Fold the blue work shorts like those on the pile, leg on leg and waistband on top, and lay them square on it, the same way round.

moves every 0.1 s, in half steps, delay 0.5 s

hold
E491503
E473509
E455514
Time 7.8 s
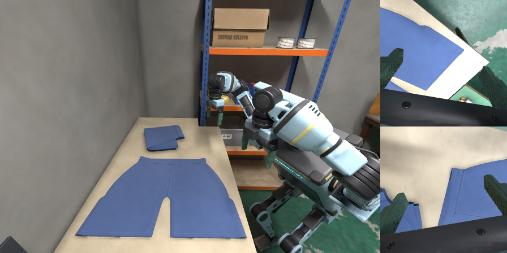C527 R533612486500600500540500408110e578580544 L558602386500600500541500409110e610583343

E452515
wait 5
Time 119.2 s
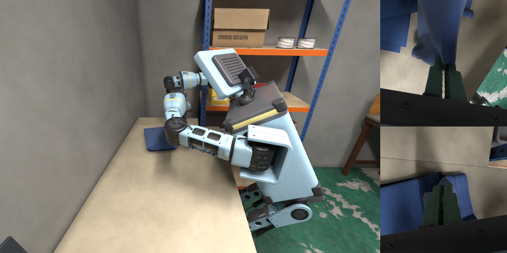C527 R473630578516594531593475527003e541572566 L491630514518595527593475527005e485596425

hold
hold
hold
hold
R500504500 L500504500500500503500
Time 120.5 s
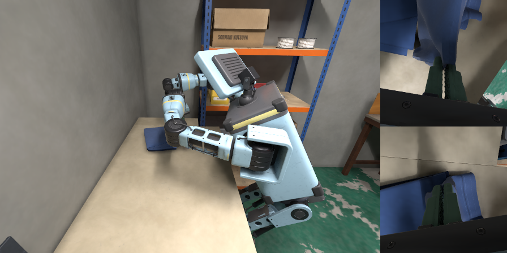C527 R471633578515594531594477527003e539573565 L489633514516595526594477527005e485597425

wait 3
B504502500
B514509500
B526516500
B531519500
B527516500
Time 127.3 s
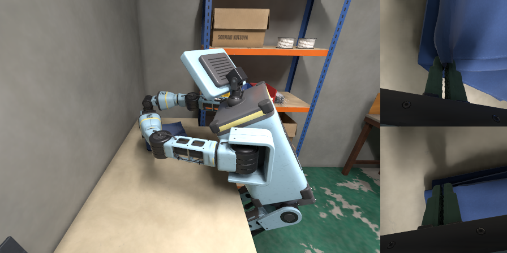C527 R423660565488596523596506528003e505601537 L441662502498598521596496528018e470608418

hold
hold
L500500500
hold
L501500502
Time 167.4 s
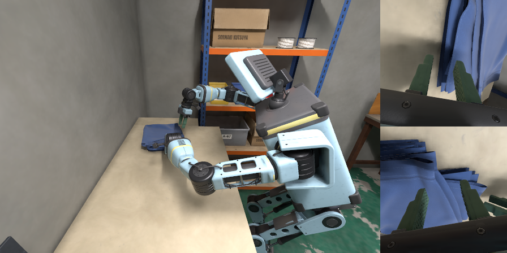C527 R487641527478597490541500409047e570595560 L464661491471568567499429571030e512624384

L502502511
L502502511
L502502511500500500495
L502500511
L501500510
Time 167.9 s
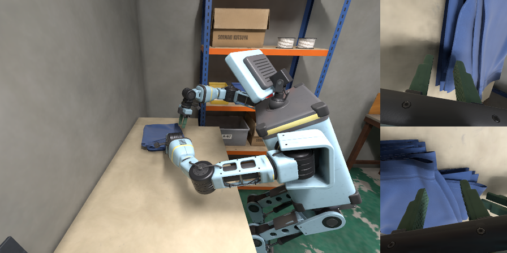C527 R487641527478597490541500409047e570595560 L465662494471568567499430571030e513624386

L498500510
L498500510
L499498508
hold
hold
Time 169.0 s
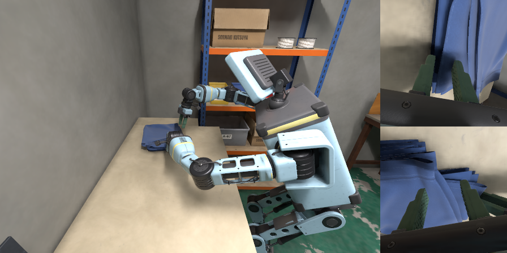C527 R487641527478597490541500409047e570595560 L466662498471568567499430571025e513624391

L500498503
L500500503500500500494
L500500500500500500494
hold
hold
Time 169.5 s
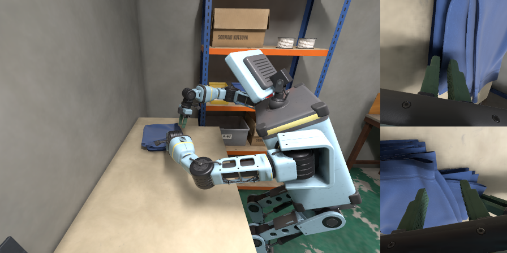C527 R487641527478597490541500409047e570595560 L465662499471568568498429571012e513624392

hold
hold
hold
hold
hold
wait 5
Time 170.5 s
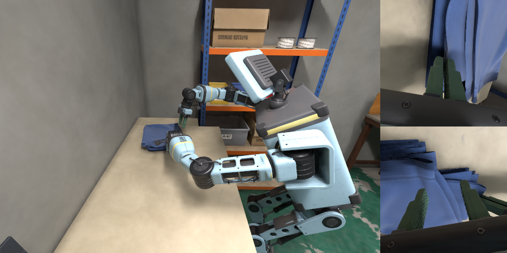C527 R487641527478597490541500409047e570595560 L465662499471568568498429571004e513624392

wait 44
L503500500
L505500503
L508500503
L508500503
L508500503
L511502504
L512500505
L511500504
L511500504
L510500502
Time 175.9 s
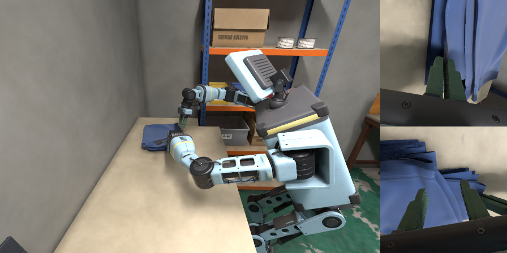C527 R487641527478597490541500409047e570595560 L467662500471568568498429571004e513624392

L508500503
L505500503
L504500502
hold
hold
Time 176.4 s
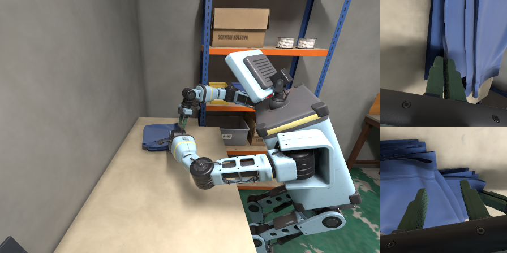C527 R487641527478597490541500409047e570595560 L470662501471568567498429571004e513624392

hold
L500500500500500500508
L502502499500500500516
L503502497
L503502497500500500508
L502504496
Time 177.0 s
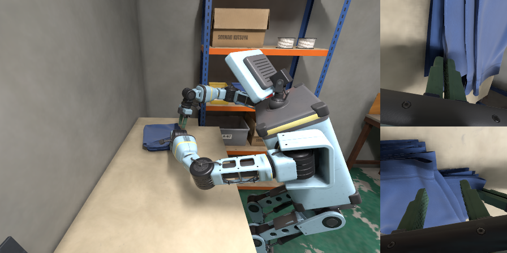C527 R487641527478597490541500409047e570595560 L471662501471568567498429571004e513625392

L502504493500502500504
L505502488
L507498481500500500500
L511494472e494492468
L514488464500500500508
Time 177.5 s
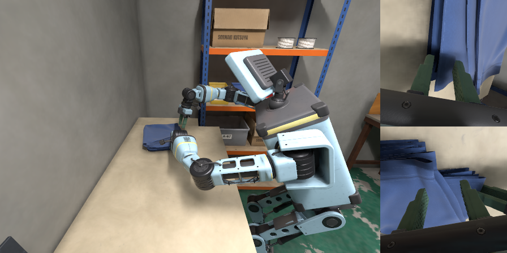C527 R487641527478597490541500409047e570595560 L472662501471568567498429571028e514625391

L518482456
L522480449497502500515
L527476442494504500500
L530470440493508501516
L534468439490512501500
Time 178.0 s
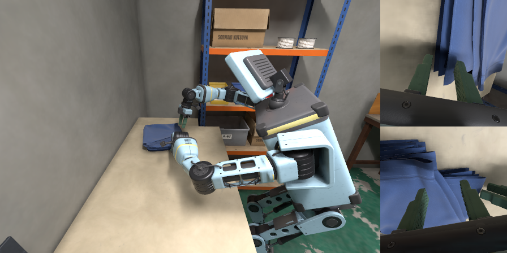C527 R487641527478597490541499409047e570595560 L475661493471568568499429571040e513624384

L540466439489512499516
L543464442489510499500e503466448
L542464445489510499516e504464452
L542466451490510501500
L539468456490510501511
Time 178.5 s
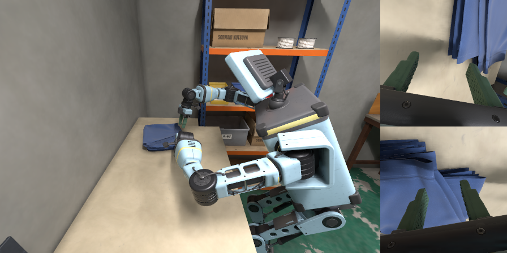C527 R487641527478597490541500409047e570595560 L482654479474571565503433574070e512620368

L534470466492508499500
L528476474494506500500
L517486486497504500500
hold
hold
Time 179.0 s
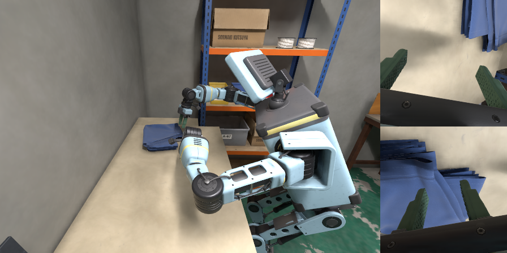C527 R487641527478597490541500409047e570595560 L493645464479577560510440580110e514613355

hold
R500490500498500501540
R498478501498500504540
R497468503500500506540
R497464503498500504540
R497460503497500505529
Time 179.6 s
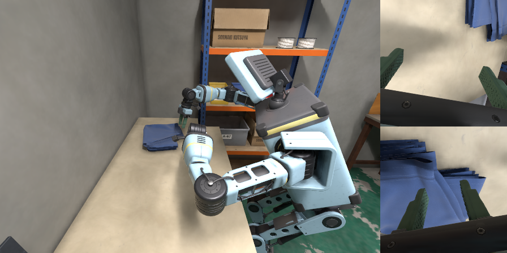C527 R487641527478597490541500409047e570595560 L497641461481579559513442581110e514610353

R495458504498500507500
R495460504498500507500
R497462503497500505500
R497468503498500504500
R497476503498500504500
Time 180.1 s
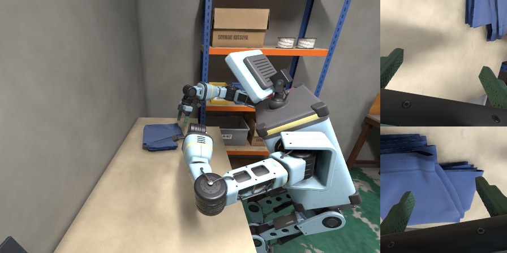C527 R486634528475596488541499409102e571592561 L497641461481579559512442581110e514610353

R498486501
hold
hold
hold
B496499500
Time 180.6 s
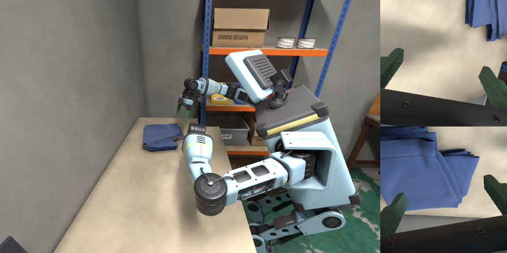C527 R485623529469594486541500409110e572589562 L497641461481579559512442581110e514610353

B484496500
B469492500
B456489500
B451488500
B454489500
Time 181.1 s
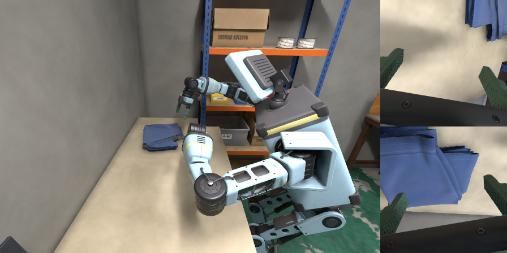C527 R485623529469594486541500409110e573589562 L497642461481579559512442581110e515610353

B465492500
B481495500
hold
hold
hold
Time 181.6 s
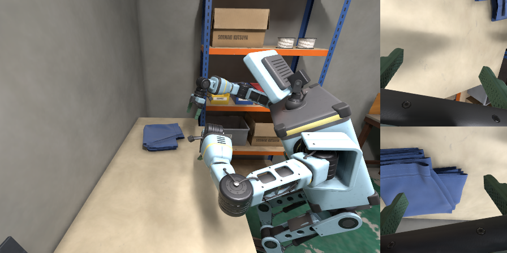C527 R509622528469594486541500409110e595589561 L520641460481579559513442581110e537610352

hold
hold
hold
hold
hold
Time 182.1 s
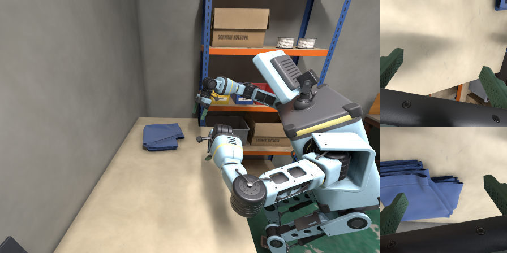C527 R512623528469594486541500409110e600589561 L524642459481579559512442581110e542610351

hold
hold
hold
hold
hold
hold
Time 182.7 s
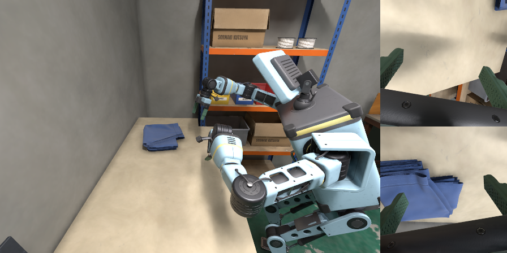C527 R513623528469594486541500409110e600589561 L525641459481579559512442581110e542610351

hold
hold
hold
hold
hold
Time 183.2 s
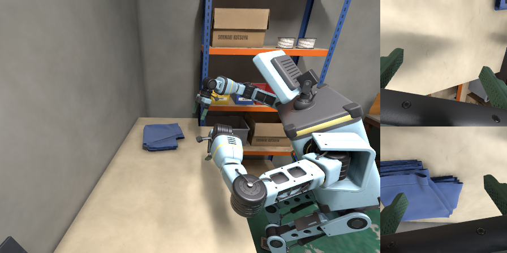C527 R513623528469594486541500409110e600589561 L525641459481579559512442581110e542610351

hold
hold
hold
hold
hold
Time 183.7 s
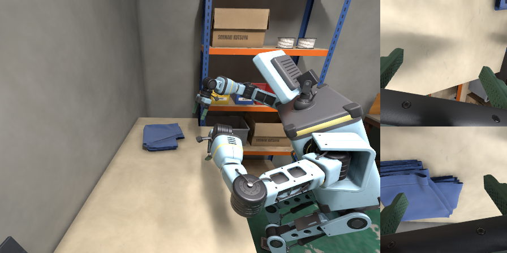C527 R513623528469594486541500409110e600589561 L525641459481579559512442581110e542610351

done
